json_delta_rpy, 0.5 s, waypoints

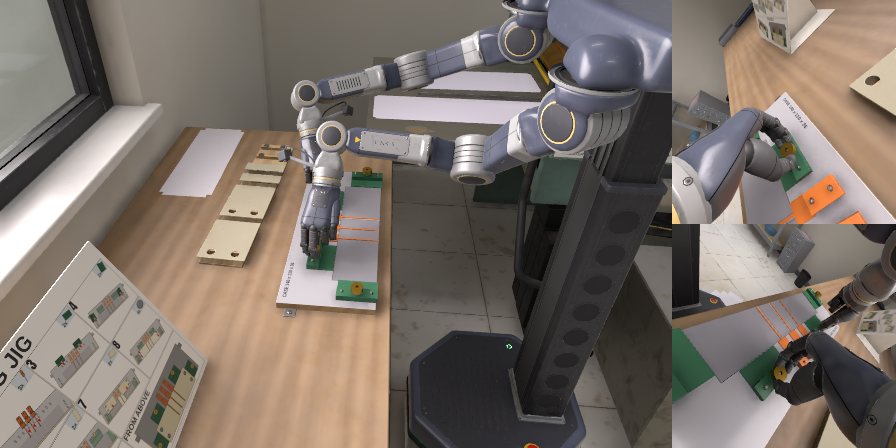R 522 -113 866, -1 -1 -100, -39 92 -1, 16, tips 14 31 124, 25 63 125, 5 62 125, -10 40 58, -21 40 52. L 520 113 866, -1 0 -100, -14 -99 0, 17, tips 17 -31 124, 23 -63 125, 6 -62 125, -9 -40 59, -21 -40 53. Base. Camera 397 978 1578, 7 -80 -60, -100 -9 1

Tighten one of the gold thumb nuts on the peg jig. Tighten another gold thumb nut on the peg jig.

{"right": {"position": {"x": -1.1, "y": 1.1, "z": 0.4}, "rotation": {"roll": 0.1, "pitch": -0.3, "yaw": -44.0}, "grip": 0.01, "thumb": {"thumb_x": 5.0, "thumb_y": 26.0, "thumb_z": -10.0}, "index": {"index_x": -3.0, "index_y": -12.4, "index_z": -4.0}, "middle": {"middle_x": 0.0, "middle_y": -10.5, "middle_z": -4.5}, "ring": {"ring_x": -0.6, "ring_y": 1.9, "ring_z": -1.6}, "little": {"little_x": -0.2, "little_y": 1.5, "little_z": -1.5}}, "left": {"position": {"x": -0.7, "y": 0.7, "z": -0.3}, "rotation": {"roll": -0.1, "pitch": -0.2, "yaw": -49.7}, "grip": 0.01, "thumb": {"thumb_x": -1.0, "thumb_y": -23.7, "thumb_z": -9.5}, "index": {"index_x": -1.6, "index_y": 12.6, "index_z": -4.5}, "middle": {"middle_x": 0.0, "middle_y": 12.5, "middle_z": -5.5}, "ring": {"ring_x": -1.1, "ring_y": -2.5, "ring_z": -2.7}, "little": {"little_x": -0.3, "little_y": -2.0, "little_z": -2.1}}, "base": {"forward": -0.1, "left": 0.1, "turn_left": 0.0}}
